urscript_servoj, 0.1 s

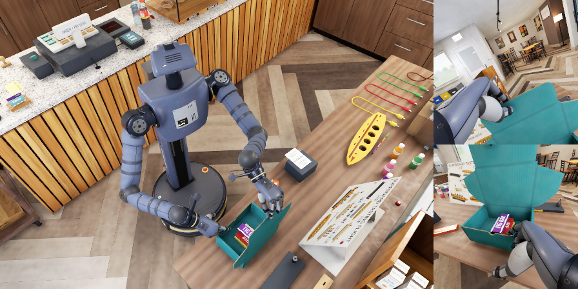R joints 24 30 -19 101 62 -64 28, 559 -122 79, -10 66 -75, 99 16 1, 54, tips 15 -1 124, 15 94 125, 6 43 74, -10 40 66, -22 39 59. L joints 67 2 -44 79 5 -76 55, 728 -18 302, 48 -18 -86, -87 -14 -47, 0, tips 15 -35 125, 17 -51 126, 6 -44 73, -10 -40 65, -22 -39 59. Torso joints 684. Base. Camera 1026 -455 1349, -51 35 -78, 59 81 -2
servoj([0.4253, 0.5298, -0.3374, 1.7594, 1.0831, -1.1118, 0.4874]) # right
rq_move(110) # right
set_thumb([0.015, -0.001, 0.124]) # right
set_index([0.015, 0.094, 0.125]) # right
set_middle([0.006, 0.043, 0.074]) # right
set_ring([-0.010, 0.040, 0.066]) # right
set_little([-0.022, 0.039, 0.059]) # right
servoj([1.1737, 0.0357, -0.7645, 1.3814, 0.0877, -1.3267, 0.9661]) # left
rq_move(255) # left
set_thumb([0.015, -0.035, 0.125]) # left
set_index([0.017, -0.051, 0.126]) # left
set_middle([0.006, -0.044, 0.073]) # left
set_ring([-0.010, -0.040, 0.065]) # left
set_little([-0.022, -0.039, 0.059]) # left
set_torso([0.684])
set_base([0.000, 0.000, 0.0000])

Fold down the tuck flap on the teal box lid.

servoj([0.4264, 0.5285, -0.3388, 1.7556, 1.0852, -1.1147, 0.4881]) # right
rq_move(112) # right
set_index([0.015, 0.094, 0.126]) # right
set_ring([-0.010, 0.040, 0.065]) # right
set_little([-0.021, 0.039, 0.060]) # right
servoj([1.1550, 0.0431, -0.7797, 1.4105, 0.0436, -1.3148, 0.9900]) # left
set_thumb([0.016, -0.052, 0.119]) # left
set_index([0.019, -0.037, 0.120]) # left
set_middle([0.006, -0.044, 0.070]) # left
set_ring([-0.010, -0.040, 0.062]) # left
set_little([-0.020, -0.039, 0.057]) # left
